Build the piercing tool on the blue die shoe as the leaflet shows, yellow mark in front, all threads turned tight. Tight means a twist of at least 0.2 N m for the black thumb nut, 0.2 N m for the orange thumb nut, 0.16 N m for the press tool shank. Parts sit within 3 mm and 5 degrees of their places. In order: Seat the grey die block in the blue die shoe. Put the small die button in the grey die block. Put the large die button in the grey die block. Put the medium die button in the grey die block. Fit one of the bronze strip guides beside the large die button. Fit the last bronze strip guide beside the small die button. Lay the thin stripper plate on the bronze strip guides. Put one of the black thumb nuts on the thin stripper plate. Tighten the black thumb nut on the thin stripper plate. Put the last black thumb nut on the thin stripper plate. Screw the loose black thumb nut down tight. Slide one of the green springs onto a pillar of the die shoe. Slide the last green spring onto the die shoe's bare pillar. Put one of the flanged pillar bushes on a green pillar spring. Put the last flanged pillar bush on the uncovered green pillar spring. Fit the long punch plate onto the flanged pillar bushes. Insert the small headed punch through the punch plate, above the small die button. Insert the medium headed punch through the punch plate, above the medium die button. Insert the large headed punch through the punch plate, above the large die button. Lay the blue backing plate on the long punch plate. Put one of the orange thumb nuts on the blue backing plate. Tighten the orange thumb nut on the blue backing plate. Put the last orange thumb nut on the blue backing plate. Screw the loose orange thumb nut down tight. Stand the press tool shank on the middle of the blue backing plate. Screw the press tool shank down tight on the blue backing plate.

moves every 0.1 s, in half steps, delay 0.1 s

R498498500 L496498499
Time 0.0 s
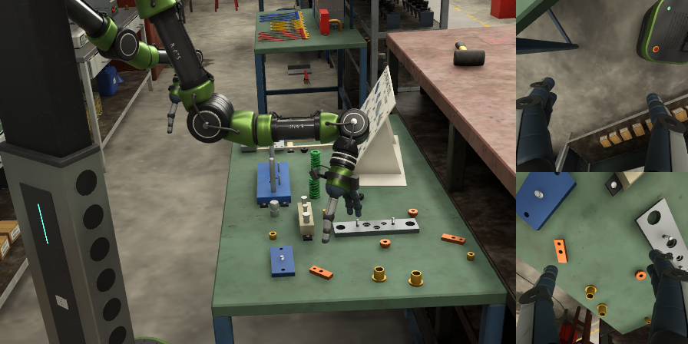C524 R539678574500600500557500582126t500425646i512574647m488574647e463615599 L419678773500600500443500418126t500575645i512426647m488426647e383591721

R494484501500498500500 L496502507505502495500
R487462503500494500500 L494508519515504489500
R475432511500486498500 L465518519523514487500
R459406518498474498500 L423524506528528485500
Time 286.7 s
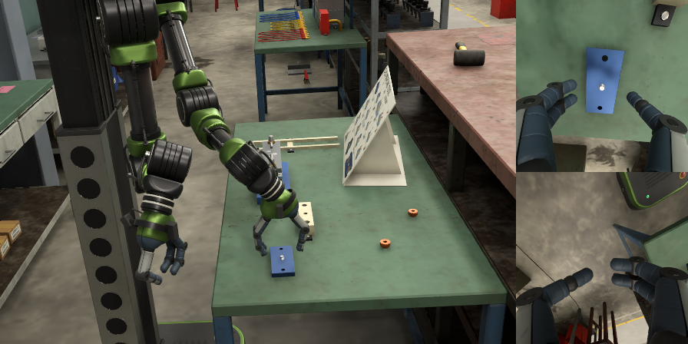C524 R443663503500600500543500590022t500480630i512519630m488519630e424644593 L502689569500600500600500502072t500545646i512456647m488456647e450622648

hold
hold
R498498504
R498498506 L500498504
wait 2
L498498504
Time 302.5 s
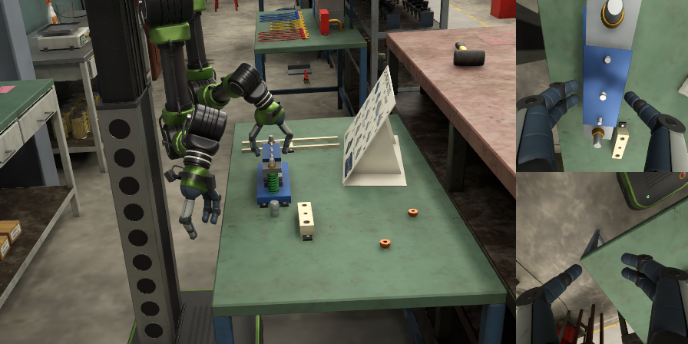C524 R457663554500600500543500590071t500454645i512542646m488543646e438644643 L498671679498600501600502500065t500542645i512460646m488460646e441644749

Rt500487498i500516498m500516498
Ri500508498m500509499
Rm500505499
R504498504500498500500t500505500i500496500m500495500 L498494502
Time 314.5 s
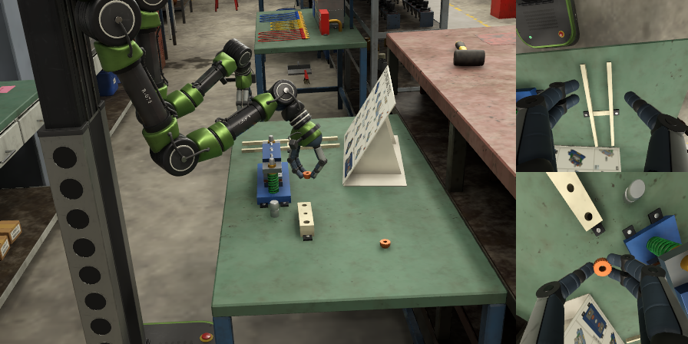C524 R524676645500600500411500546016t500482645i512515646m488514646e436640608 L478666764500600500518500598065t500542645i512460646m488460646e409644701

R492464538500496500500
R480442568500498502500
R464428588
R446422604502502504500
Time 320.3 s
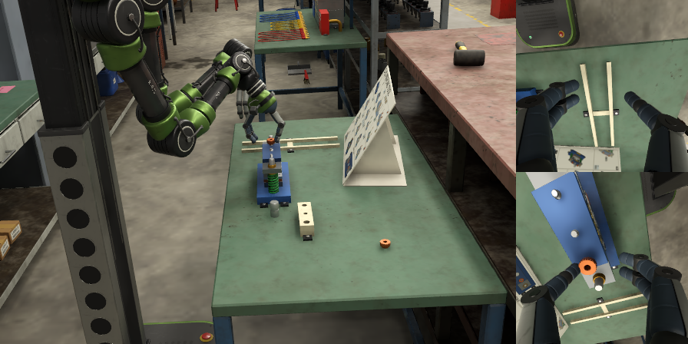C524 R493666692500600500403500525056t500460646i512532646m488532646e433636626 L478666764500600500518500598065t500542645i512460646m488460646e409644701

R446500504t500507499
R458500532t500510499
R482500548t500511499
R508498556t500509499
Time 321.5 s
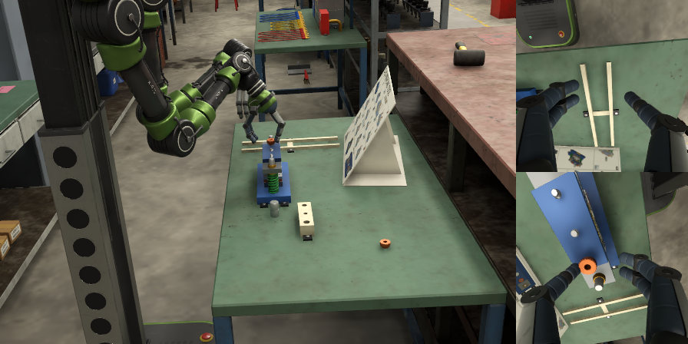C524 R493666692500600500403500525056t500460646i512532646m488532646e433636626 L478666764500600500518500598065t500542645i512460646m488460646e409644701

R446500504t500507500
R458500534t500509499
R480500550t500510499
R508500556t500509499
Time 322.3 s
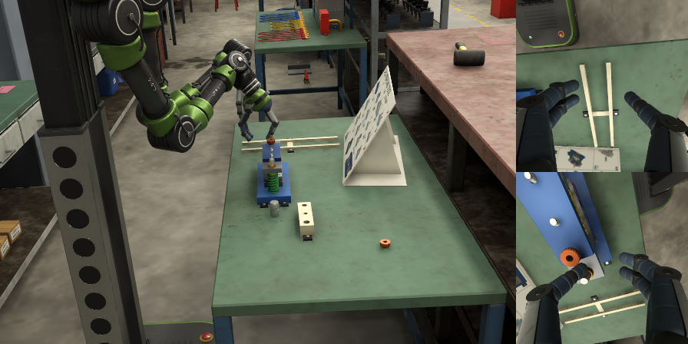C524 R491666699500600500403500526045t500470645i512532646m488532646e433634630 L478667764500600499518501598065t500542645i512460646m488460646e409644701

R508498448t500494501
R486500442t500494501
R462502452
R446500476
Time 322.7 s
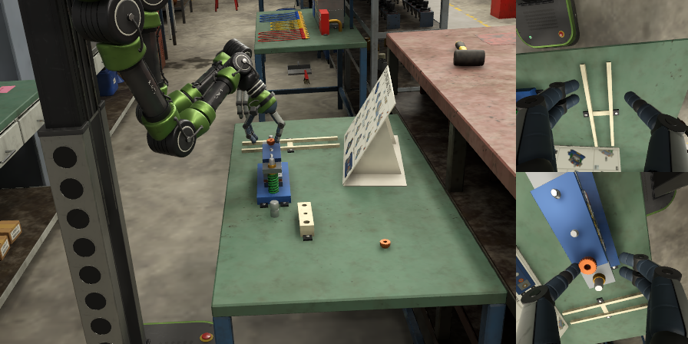C524 R493666692500600500403500525056t500460646i512532646m488532646e433636626 L478666764500600500518500598065t500542645i512460646m488460646e409644701

R446500506t500507499
R456500534t500509499
R480500548t500510499
R508498556t500508499
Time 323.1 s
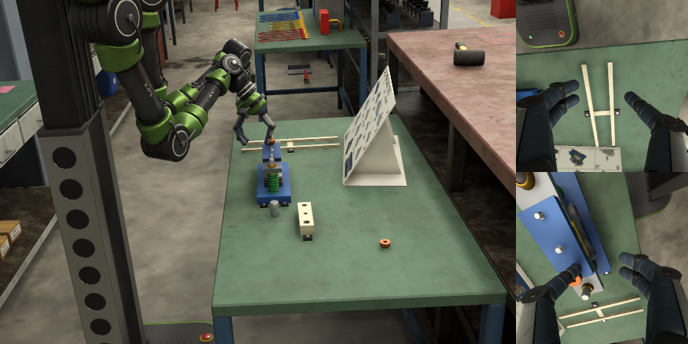C524 R486666691500600500404500527052t500464645i512532646m488532646e429637624 L478666763500600500518500598065t500542645i512460646m488460646e409644701

R522498546t500504500
R518500524t500501500
Rt500497500
hold
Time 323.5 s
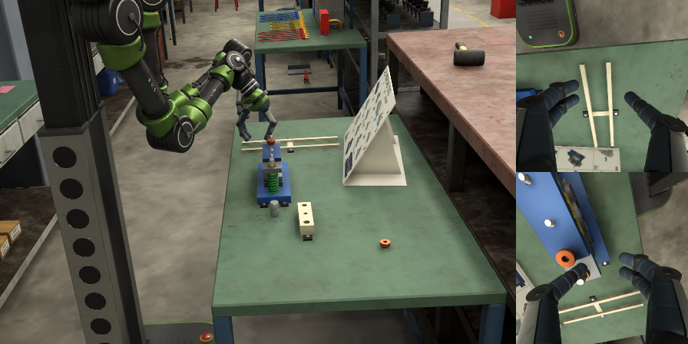C524 R488667699500600500403500526046t500470645i512532646m488532646e432634630 L478667764500600499518501598065t500542645i512460646m488460646e409644701

hold
hold
R516498496t500499501
R534498488t500499501
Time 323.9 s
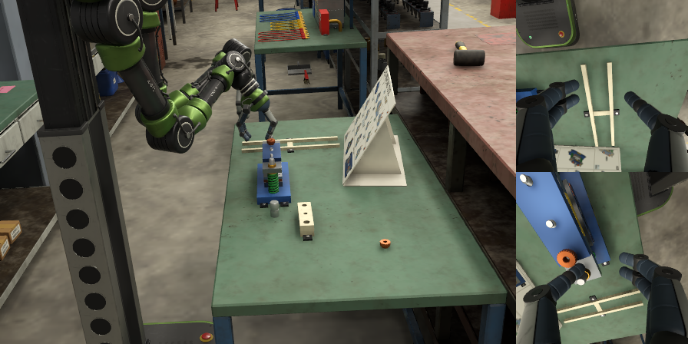C524 R488666699500600500403500526049t500467645i512532646m488532646e432634630 L478666763500600500518500598065t500542645i512460646m488460646e409644701

R536500470
R524500454t500497500
R498500444
R474500444t500497500
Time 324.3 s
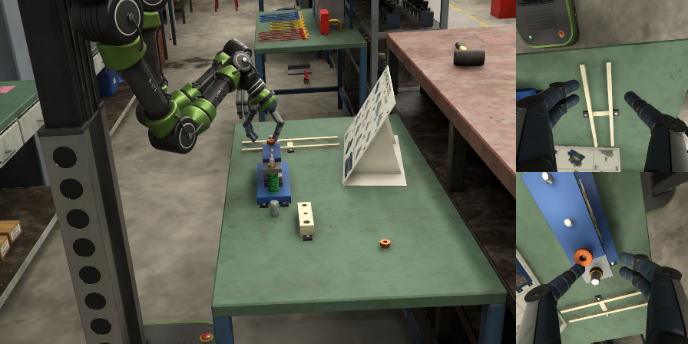C524 R494666696500600501403500525051t500464646i512532646m488532646e434634629 L478667764500600499518501598065t500542645i512460646m488460646e409644701

R452502462t500502500
R444500490t500506500
R452500522t500508500
R468500544t500510499
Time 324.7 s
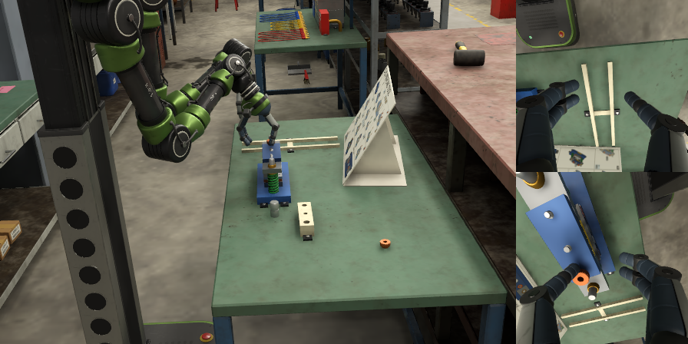C524 R488666689501600500404500526056t500459646i512532646m488532646e430637623 L478666763500600500518500598065t500542645i512460646m488460646e409644701

R496500554t500509499
R522500554
R540500528t500501500
R546498502t500498500
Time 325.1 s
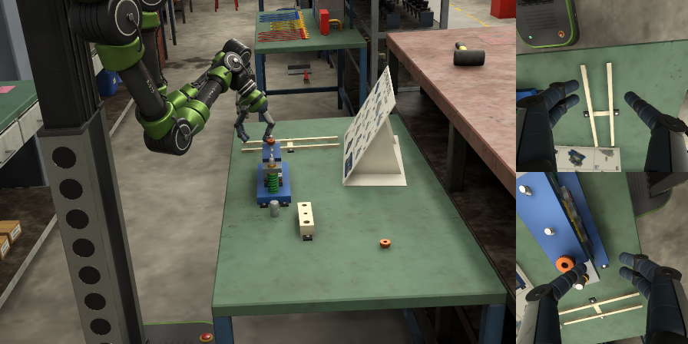C524 R488667698500600500404500526046t500469645i512532646m488532646e431635628 L478666764500600500518500598065t500542645i512460646m488460646e409644701

R536498472t500497500
R520498454t500496500
R496498444t500495501
R472500444t500496501
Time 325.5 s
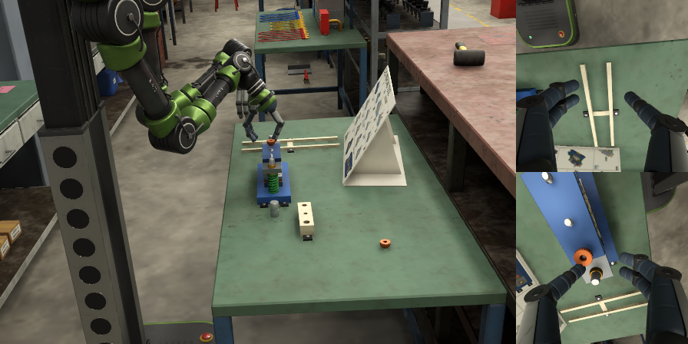C524 R494666696501600501403500525051t500465645i512532646m488532646e434634629 L478666764500600500518500598065t500542645i512460646m488460646e409644701

R446502460t500502500
R434502484t500506500
R444500512t500508499
R470500536t500509499
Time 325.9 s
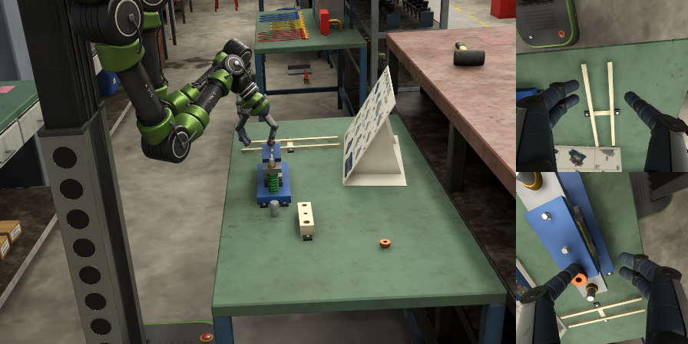C524 R487666689501600501403500526055t500461646i512532646m488532646e429638623 L478666763500600500518500598065t500542645i512460646m488460646e409644701

R508498548
R538500548t500501500
R554498532t500499500
R556498512
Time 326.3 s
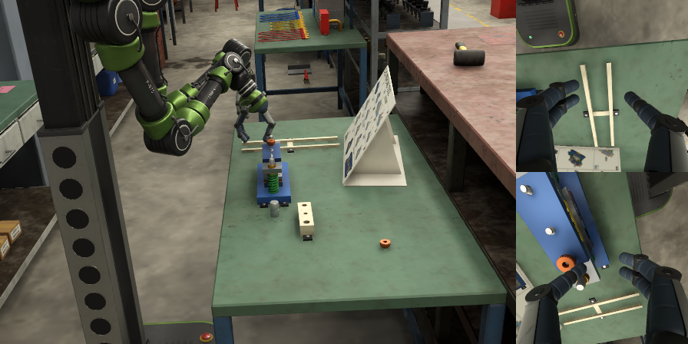C524 R487666697500600500403500526046t500469645i512532646m488532646e431635628 L478666764500600500518500598065t500542645i512460646m488460646e409644701

R540498486t500496501
R516498466
R484498452t500499500
R458498450
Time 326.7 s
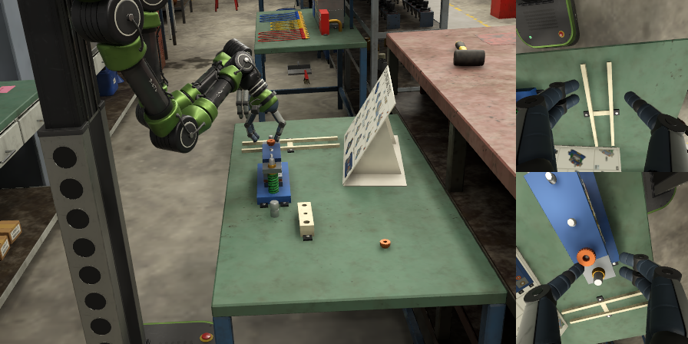C524 R495666696500600500403500526050t500465646i512532646m488532646e434634630 L478666764500600500518500598065t500542645i512460646m488460646e409644701

R440500460t500503499
R434500478t500509499
R446500508t500513499
R472500534t500513499
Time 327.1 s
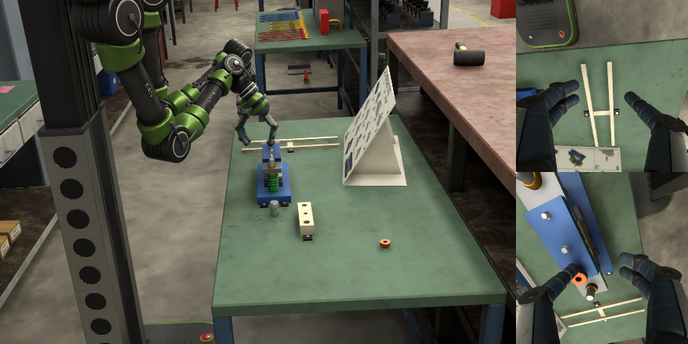C524 R487666689501600500404501526054t500461645i512532646m488532646e429638623 L478666763500600500518500598065t500542645i512460646m488460646e409644701

R508500548t500504500
R538500548t500499500
R556500534t500497501
R558498512
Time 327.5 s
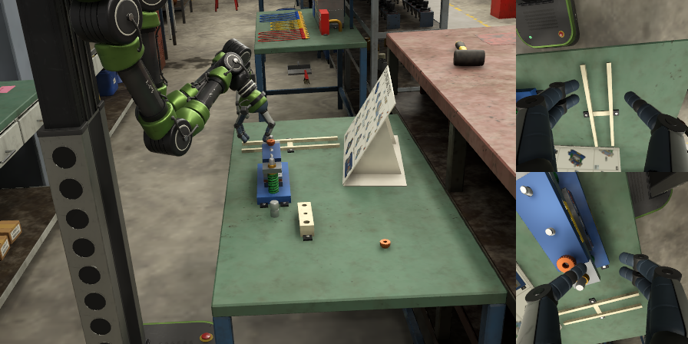C524 R487667697500600500403500526046t500469645i512532646m488532646e431635628 L477666764500600500518500598065t500542645i512460646m488460646e409644701

R542498484t500495501
R516498464t500498500
R484498452
R458498450
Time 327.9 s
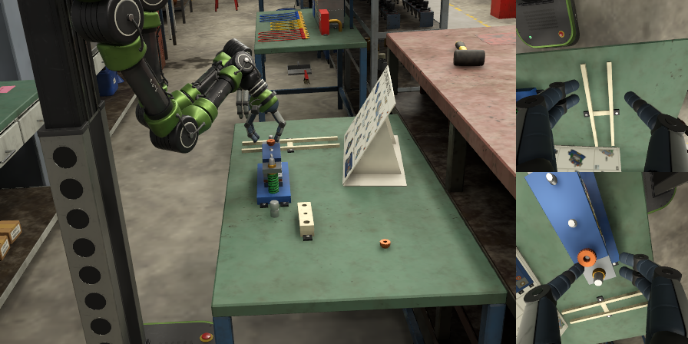C524 R495666695500600500403500526051t500465646i512532646m488532646e434634629 L478666764500600500518500598065t500542645i512460646m488460646e409644701

R440500460t500503500
R434502478t500508499
R446500508t500513499
R472498534t500513499
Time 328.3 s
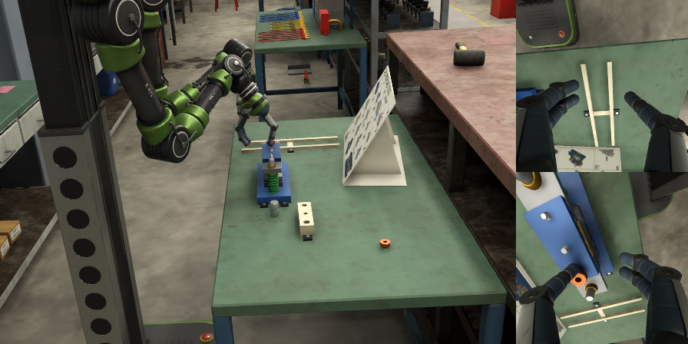C524 R487667689501600500404500526054t500461646i512532646m488532646e429638623 L478666763500600500518500598065t500542645i512460646m488460646e409644701

R508498548t500504500
R534500548t500499500
R534500532t500497500
R520498514
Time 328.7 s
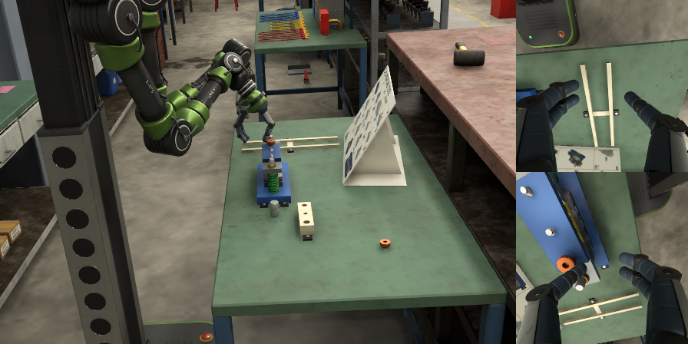C524 R488667697500600500403500526046t500470645i512532646m488532646e431635628 L478666764500600500518500598065t500542645i512460646m488460646e409644701

Rt500497500
Rt500496501
hold
Rt500496501
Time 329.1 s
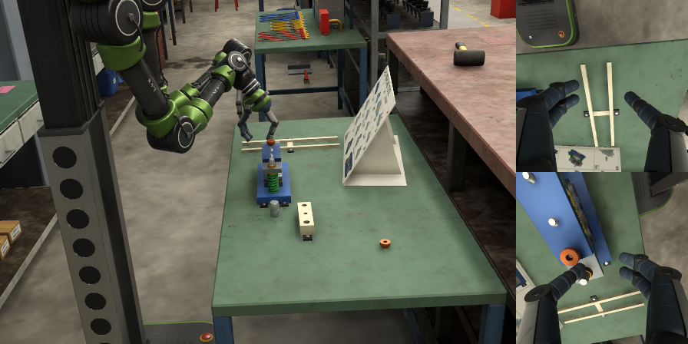C524 R489666699500600500403500526048t500467645i512532646m488532646e432634630 L478666764500600500518500598065t500542645i512460646m488460646e409644701

R512500498
R532500498
R538498490
R526498472t500498500
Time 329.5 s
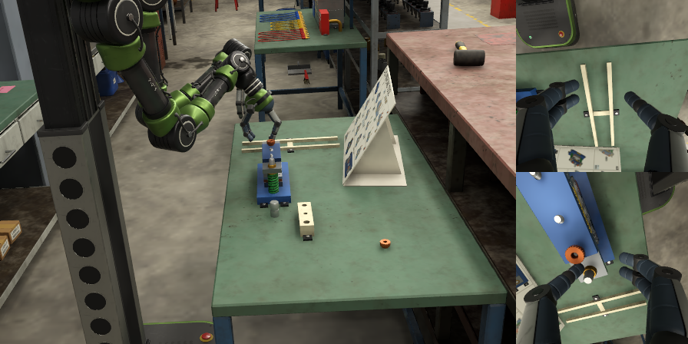C524 R492667699500600500403500526051t500465646i512532646m488532646e433634630 L478666764500600500518500598065t500542645i512460646m488460646e409644701

R500498458t500501499
R470498448
R448498454t500502500
R434500468t500505500
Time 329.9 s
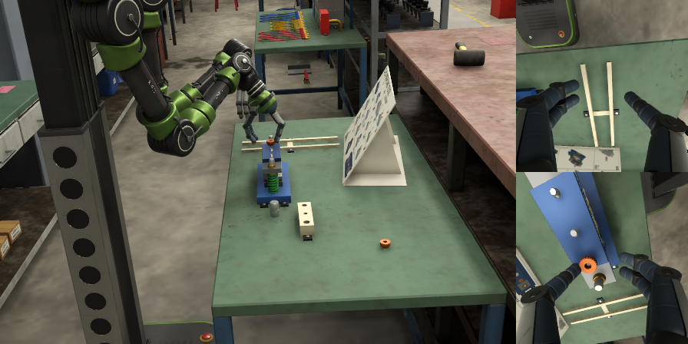C524 R494666693500600501403500526054t500461646i512532646m488532646e433635627 L478666764500600500518500598065t500542645i512460646m488460646e409644701

R438502494t500510500
R458502522t500513499
R492500542t500507499
R526498550t500501500
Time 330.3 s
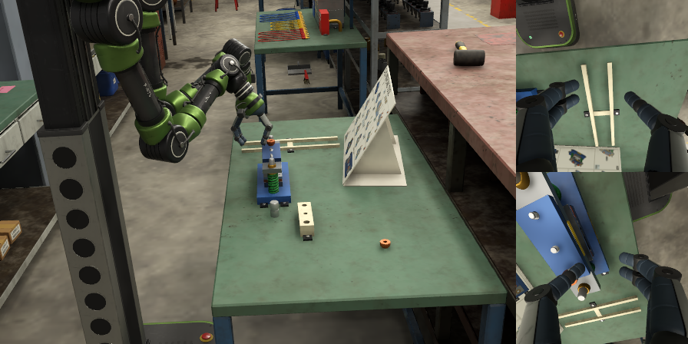C524 R484666692501600500403501526048t500468645i512532646m488532646e428638623 L477666763500600500518500598065t500542645i512460646m488460646e409644701

R548498542t500498500
R558498526t500497500
R552498500t500495501
R530498474t500495501
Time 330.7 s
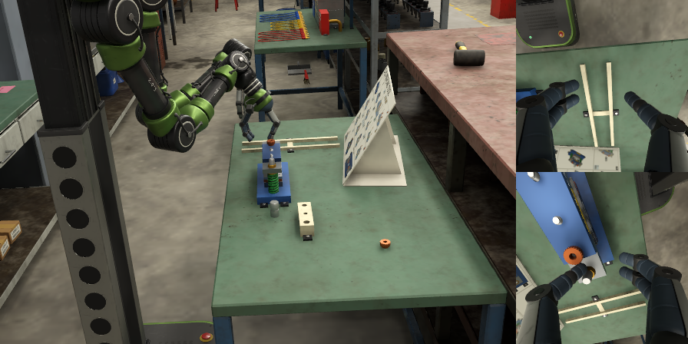C524 R492666699500600500403500526047t500468645i512532646m488532646e433634630 L478666764500600500518500598065t500542645i512460646m488460646e409644701

R518498460t500504500i500492500m500492500
R522500460i500491501m500491501
R524502470500478500500t500501500i500496501m500496501
R516502482500438500500t500498500i500496500m500496500
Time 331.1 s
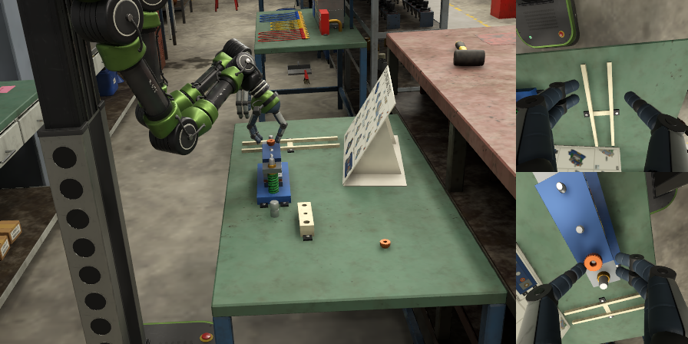C524 R497667693500600500403500525040t500469645i512526647m488526647e434634628 L478666763500600500518500598065t500542645i512460646m488460646e409644701

R506500492500402500500t500507499i500495499m500495499
R500498494500384498500t500504500i500497500m500497500
R500496496502400498500t500505500i500499500m500499500
R500496498502438498500t500503500i500498500m500498500
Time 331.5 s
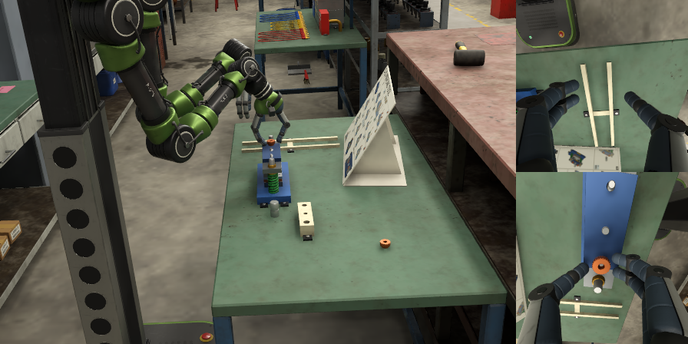C524 R498667692499600499402499480033t500473645i512522646m488522646e433637622 L478666764500600500518500598065t500542645i512460646m488460646e409644701

Rt500511497i500492498m500492498
Rt500502500i500499500m500499500
R498500498t500507498i500494498m500494498
Rt500501502i500497501m500497501
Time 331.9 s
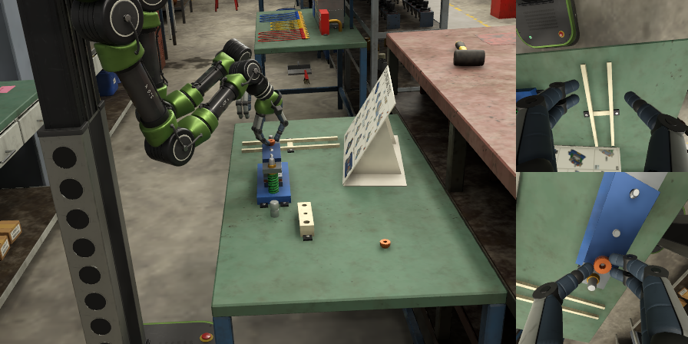C524 R499667692500600500411500454023t500479644i512519646m488519646e433638619 L478666764500600500518500598065t500542645i512460646m488460646e409644701

Rt500502501
Rt500496501i500503501m500497501
Rt500497500m500495500
Rt500503499i500497499m500498499
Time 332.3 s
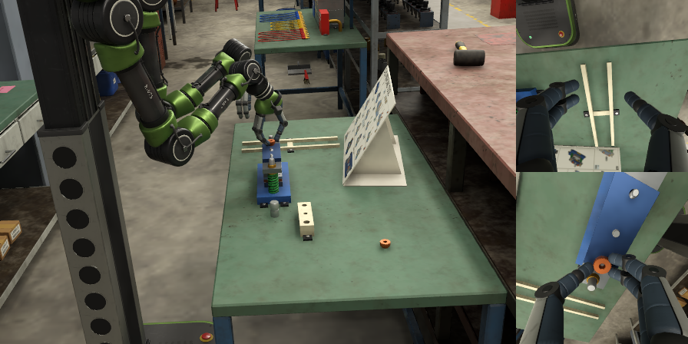C524 R498667692500600500411500454021t500479645i512518647m488515647e432638619 L478666764500600500518500598065t500542645i512460646m488460646e409644701

Rt500513496i500489497m500492497
Rt500522492i500482494m500485494
Rt500519492
Rt500516493i500486495
hold
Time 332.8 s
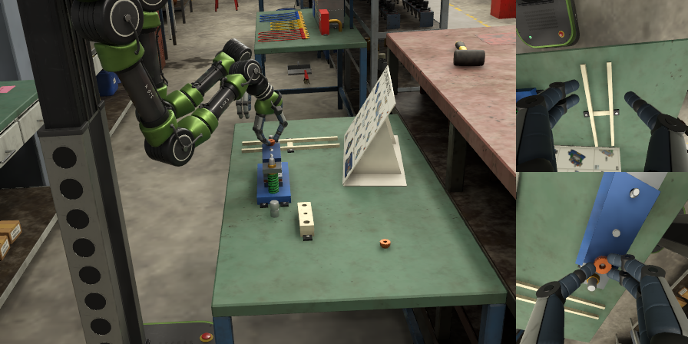C524 R499667692500600500411500454015t500483644i512516646m488513646e432638619 L478666764500600500518500598065t500542645i512460646m488460646e409644701

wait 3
R498498496t500517493i500485494m500486494
Ri500484494
Rt500518493m500485494
Rt500520491i500482493m500483493
Rt500523489i500480492m500482492
hold
hold
R498498496500518500500
R498498496500536500500
R498498496500550500500
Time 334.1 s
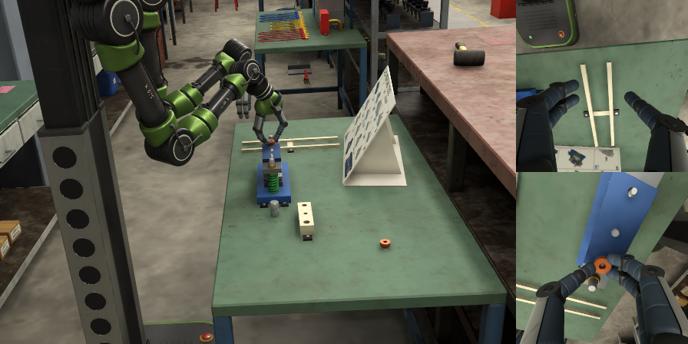C524 R499667692500600500410500456014t500483644i512515646m488513646e432638619 L478666764500600500518500598065t500542645i512460646m488460646e409644701

R498498496500556498500
R498498496500558498500
R496498496500556498500
R496498496500540500500
